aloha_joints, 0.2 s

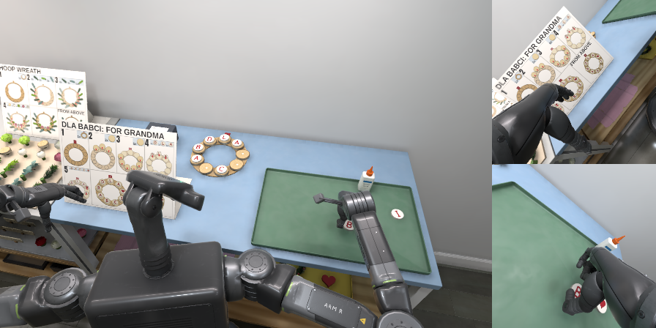R joints 99 128 -68 127 89 -65 25, 310 -533 38, 1 0 -100, 93 -37 1, 30, tips 16 16 107, 16 78 107, 6 44 74, -10 41 66, -22 39 59. L joints 103 96 -40 130 120 -84 6, 338 308 146, 3 -3 -100, -79 61 -4, 96, tips 15 12 123, 21 -106 124, 4 -106 125, -13 -107 122, -28 -104 102. Torso joints 107. Base. Camera -246 -168 880, 70 -7 -71, -11 -99 -1
[1.801, 1.679, -0.701, 2.267, 2.092, -1.467, 0.105, 1.00, 0.015, 0.012, 0.123, 0.021, -0.106, 0.124, 0.004, -0.106, 0.125, -0.013, -0.107, 0.122, -0.028, -0.104, 0.102, 1.721, 2.231, -1.183, 2.210, 1.551, -1.134, 0.432, 0.31, 0.016, 0.016, 0.107, 0.016, 0.078, 0.107, 0.006, 0.044, 0.074, -0.010, 0.041, 0.066, -0.022, 0.039, 0.059, 0.107, 0.000, 0.000, 0.000]

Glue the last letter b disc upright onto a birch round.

[1.802, 1.679, -0.701, 2.267, 2.091, -1.467, 0.105, 1.00, 0.015, 0.012, 0.123, 0.021, -0.106, 0.124, 0.004, -0.106, 0.125, -0.013, -0.107, 0.122, -0.028, -0.104, 0.102, 1.738, 2.289, -1.233, 2.150, 1.589, -1.101, 0.303, 0.31, 0.016, 0.016, 0.107, 0.016, 0.078, 0.107, 0.006, 0.044, 0.074, -0.010, 0.041, 0.065, -0.022, 0.039, 0.059, 0.107, 0.000, 0.000, 0.000]
